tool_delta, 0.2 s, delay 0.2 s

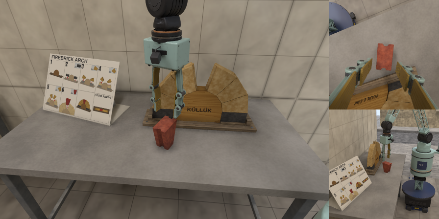R 10 340 559, 2 100 1, -83 1 55, 72. Camera 514, 0 53 85, 100 0 0

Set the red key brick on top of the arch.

R513499527500502493500
